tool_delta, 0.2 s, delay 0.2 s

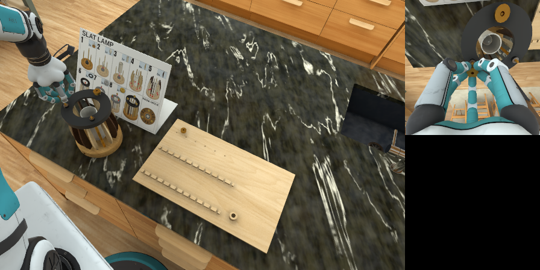R -416 690 591, 0 100 0, 9 0 -100, 19, tips 0 -18 146, 17 -6 146, 11 14 146, -10 13 147, -17 -6 147. Base. Camera 954, 6 83 55, 100 -7 0

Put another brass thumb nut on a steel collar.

R500500516500500500486t500507496i489501495m493492495r506492495l512503494 B500500500
